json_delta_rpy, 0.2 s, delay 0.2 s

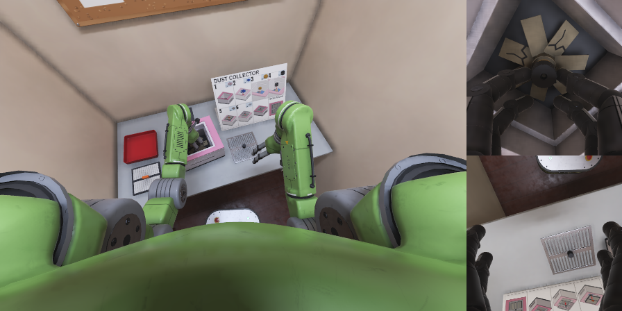R 347 -175 1032, 0 0 -100, 0 100 0, 126, tips 18 -74 147, 18 74 147, -18 74 147, -18 -74 147. L 503 192 875, 0 0 -100, -55 -83 0, 25, tips 18 20 147, 18 -21 147, -18 -20 146, -18 19 147. Base. Camera 92 -3 1620, 41 -2 -91, -5 -100 0

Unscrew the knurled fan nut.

{"left": {"position": {"x": -1.2, "y": -1.3, "z": 0.4}, "rotation": {"roll": 0.0, "pitch": 0.3, "yaw": 7.1}, "grip": 0.06, "thumb": {"thumb_x": 0.0, "thumb_y": -13.0, "thumb_z": -5.7}, "index": {"index_x": 0.0, "index_y": 18.5, "index_z": -8.7}, "middle": {"middle_x": 0.0, "middle_y": 18.1, "middle_z": -8.4}, "ring": {"ring_x": 0.0, "ring_y": -17.9, "ring_z": -8.6}}}
